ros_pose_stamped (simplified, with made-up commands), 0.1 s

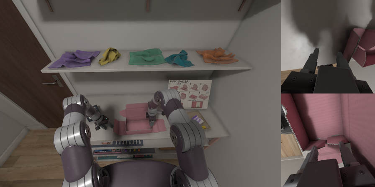R 490 -97 74, 1 0 -100, 100 6 1, 61. L 452 268 48, -5 -37 -93, 4 -93 37, 51. Base. Camera 22 1 861, 72 -1 -70, -1 -100 0
right_pose: {position: {x: 0.4897, y: -0.0968, z: 0.0737}, orientation: {x: 0.685, y: 0.728, z: 0.002, w: 0.004}}
right_gripper: {position: 0.0613}
left_pose: {position: {x: 0.4520, y: 0.2675, z: 0.0475}, orientation: {x: 0.982, y: 0.017, z: -0.029, w: 0.188}}
left_gripper: {position: 0.0515}
base: {forward: 0.0000, left: 0.0000, turn_left: 0.000}

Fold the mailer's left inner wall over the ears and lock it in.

right_pose: {position: {x: 0.4892, y: -0.0972, z: 0.0641}, orientation: {x: 0.685, y: 0.729, z: -0.004, w: 0.000}}
right_gripper: {position: 0.0620}
left_pose: {position: {x: 0.4532, y: 0.2518, z: 0.0393}, orientation: {x: 0.976, y: 0.019, z: -0.025, w: 0.214}}
base: {forward: 0.0000, left: 0.0001, turn_left: 0.000}
